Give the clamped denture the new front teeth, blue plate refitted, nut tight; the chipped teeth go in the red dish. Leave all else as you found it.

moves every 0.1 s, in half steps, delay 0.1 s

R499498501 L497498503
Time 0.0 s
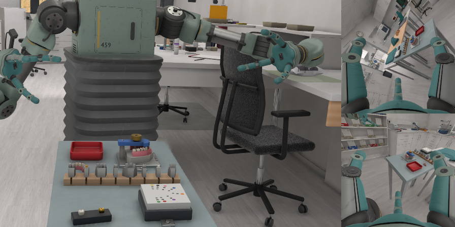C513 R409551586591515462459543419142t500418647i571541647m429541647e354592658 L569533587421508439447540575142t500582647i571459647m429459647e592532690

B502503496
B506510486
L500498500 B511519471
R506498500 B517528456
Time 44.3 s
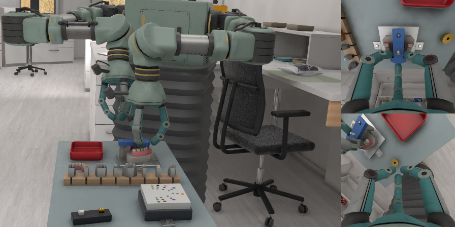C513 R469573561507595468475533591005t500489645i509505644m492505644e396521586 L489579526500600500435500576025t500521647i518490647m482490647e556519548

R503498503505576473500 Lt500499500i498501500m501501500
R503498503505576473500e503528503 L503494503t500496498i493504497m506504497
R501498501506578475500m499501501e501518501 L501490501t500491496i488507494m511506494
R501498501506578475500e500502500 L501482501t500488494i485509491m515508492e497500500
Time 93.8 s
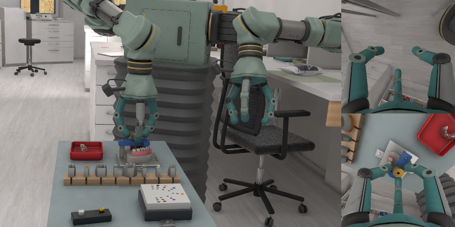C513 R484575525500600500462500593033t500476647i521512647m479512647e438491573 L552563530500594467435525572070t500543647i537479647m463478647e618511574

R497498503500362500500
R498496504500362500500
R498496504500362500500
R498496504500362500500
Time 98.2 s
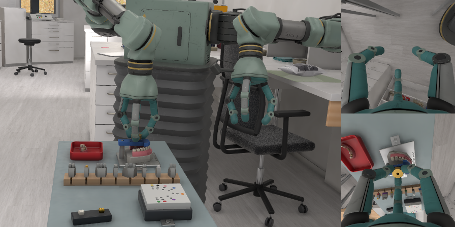C513 R484575525500600500572500431022t500481647i516507646m483510647e441487574 L552563530500594467435525572070t500543647i537479647m463478647e618511574

Rt500497500i503503500m496502500
Rt500495500i504504500m497502500
Rt500497500
hold
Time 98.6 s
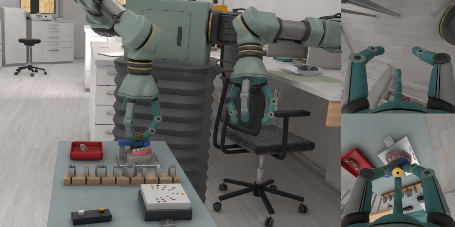C513 R484575525500600500564500423031t500476647i520511647m479512647e442487574 L552563530500594467435525572070t500543647i537479647m463478647e618511574

hold
R498498504500454500500
R498498504500408500500
R498498504500372500500
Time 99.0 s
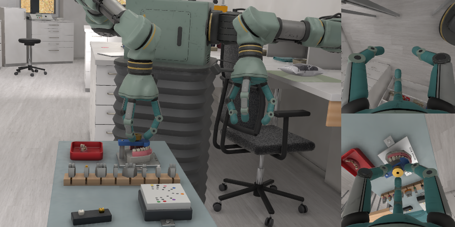C513 R484575525500600500579500439033t500476647i522512647m479512647e441487574 L552563530500594467435525572070t500543647i537479647m463478647e618511574

R497498503500364500500
R498498504500362500500
R497498503500362500500
R498498504500362500500
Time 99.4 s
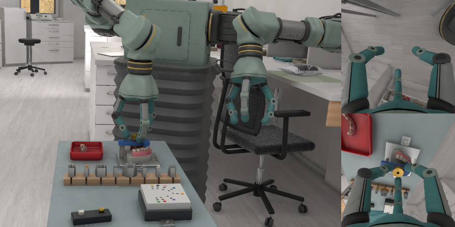C513 R484575525500600500600500507033t500476647i522512647m479512647e440489573 L552563530500594467435525572070t500543647i537479647m463478647e618511574

R497496503500362500500
R498498504500362500500
R498498504500362500500
R500498503500362500500
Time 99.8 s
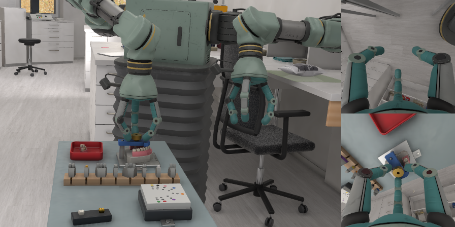C513 R484575525500600500561500579033t500476647i522512647m479512647e438490573 L552563530500594467435525572070t500543647i537479647m463478647e618511574

R500496503500364500500
R497498503500364500500
R497498503500362500500
R498498504500362500500
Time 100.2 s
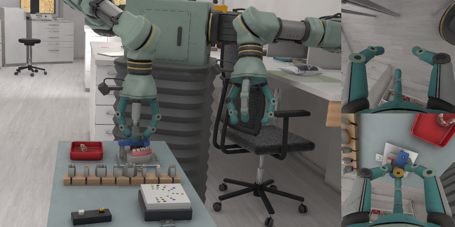C513 R484575525500600500473500596033t500476647i522512647m479512647e438491573 L552563530500594467435525572070t500543647i537479647m463478647e618511574

R500496503500362500500
R498498504499362501500
R497498503499362501500
R497498503500362500500
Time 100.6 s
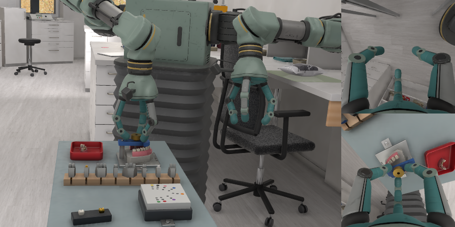C513 R484575525500600500415500553033t500476647i522512647m479512647e437492573 L552563530500594467435525572070t500543647i537479647m463478647e618511574

R497496503500362500500
R497496503500362500500
R498498504500362500500
R500498503501364501500
